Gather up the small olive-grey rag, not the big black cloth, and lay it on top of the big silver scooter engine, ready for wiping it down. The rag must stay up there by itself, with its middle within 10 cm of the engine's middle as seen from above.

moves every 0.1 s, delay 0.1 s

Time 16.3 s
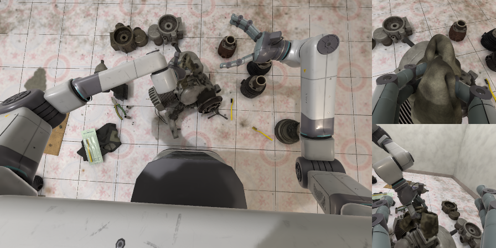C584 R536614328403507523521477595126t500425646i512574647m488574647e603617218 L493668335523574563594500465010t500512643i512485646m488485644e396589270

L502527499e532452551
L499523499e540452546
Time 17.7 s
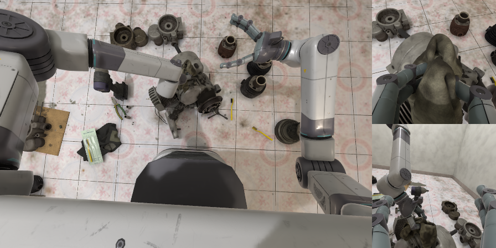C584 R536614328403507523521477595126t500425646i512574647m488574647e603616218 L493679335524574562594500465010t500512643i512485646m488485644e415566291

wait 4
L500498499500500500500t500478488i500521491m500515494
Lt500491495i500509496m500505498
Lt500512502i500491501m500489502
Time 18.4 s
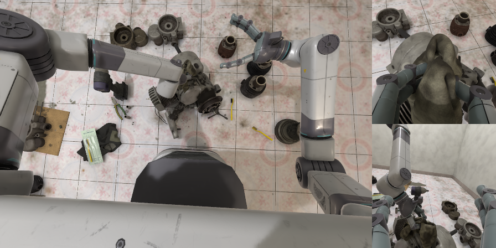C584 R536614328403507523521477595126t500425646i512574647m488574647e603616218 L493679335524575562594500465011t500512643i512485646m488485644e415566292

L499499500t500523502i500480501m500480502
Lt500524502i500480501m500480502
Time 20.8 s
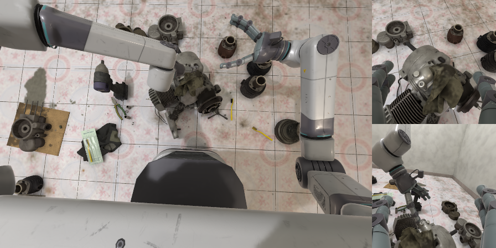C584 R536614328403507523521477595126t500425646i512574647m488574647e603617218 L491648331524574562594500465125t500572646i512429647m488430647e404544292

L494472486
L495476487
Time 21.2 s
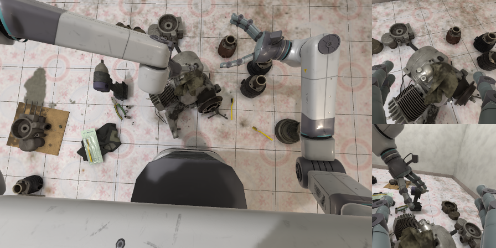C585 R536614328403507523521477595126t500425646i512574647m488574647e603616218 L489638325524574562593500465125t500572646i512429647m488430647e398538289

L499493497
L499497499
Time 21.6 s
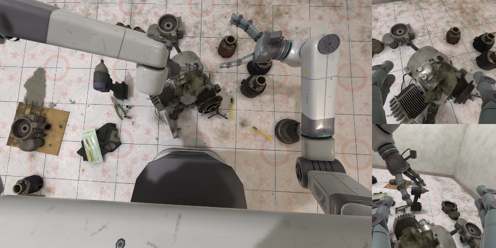C585 R536614328403507523521477595126t500425646i512574647m488574647e603616218 L489636325524575562594500465125t500572646i512429647m488430647e398537289

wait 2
L500499499
hold
L499499499
hold
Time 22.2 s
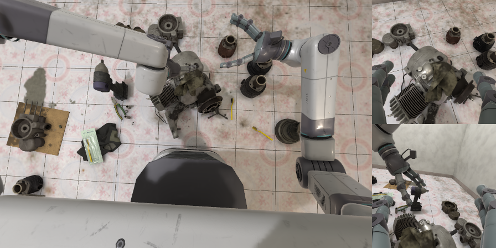C585 R536614328403507523521477595126t500425646i512574647m488574647e603616218 L489636325524574562594500465125t500572646i512429647m488430647e398538289

hold
hold
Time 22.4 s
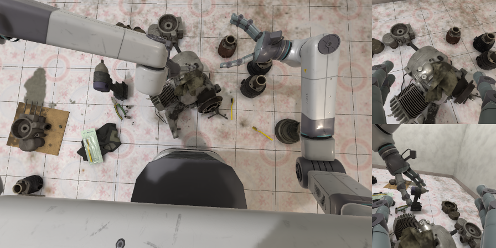C585 R536614328403507523521477595126t500425646i512574647m488574647e603616218 L489636325524574562594500465125t500572646i512429647m488430647e398538289

hold
hold
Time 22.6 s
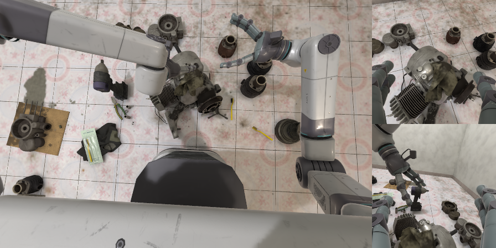C585 R536614328403507523521477595126t500425646i512574647m488574647e603616218 L489636324524575562594500465125t500572646i512429647m488430647e398538289

hold
hold
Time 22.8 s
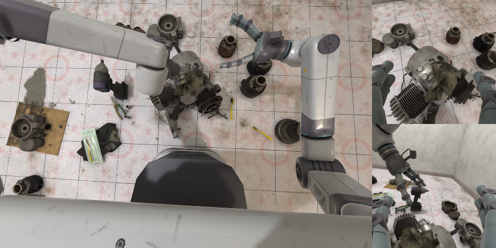C585 R536614328403507523521477595126t500425646i512574647m488574647e603616218 L489636324524575562594500465125t500572646i512429647m488430647e398538289

hold
hold
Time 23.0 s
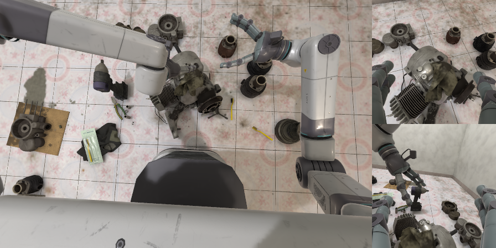C585 R536614328403507523521477595126t500425646i512574647m488574647e603616218 L489636325524575562594500465125t500572646i512429647m488430647e398538289

done
